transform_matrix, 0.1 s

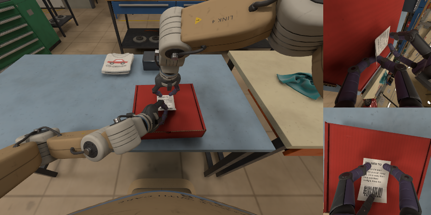R 486 -18 89, 28 4 -96, 14 -99 0, 28, tips 0 -23 146, 0 22 147. L 400 -15 90, 72 -45 -53, 60 2 80, 0, tips 0 5 146, 0 -7 146. Base. Head 0 52. Camera 104 1 485, 61 0 -79, 0 -100 0
right matrix: 0.949 0.140 0.283 0.486 0.135 -0.990 0.036 -0.018 0.285 0.004 -0.959 0.089; gripper: 0.028; thumb: 0.000 -0.023 0.146; index: 0.000 0.022 0.147
left matrix: 0.345 0.602 0.720 0.400 0.894 0.023 -0.448 -0.015 -0.286 0.798 -0.530 0.090; gripper: 0.000; thumb: 0.000 0.005 0.146; index: 0.000 -0.007 0.146
base: 0.000 0.000 0.000
head: -0.001 0.907

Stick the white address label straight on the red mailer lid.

right matrix: 0.949 0.140 0.283 0.486 0.135 -0.990 0.037 -0.018 0.286 0.003 -0.958 0.085
left thumb: 0.000 -0.003 0.142; index: 0.000 0.005 0.140
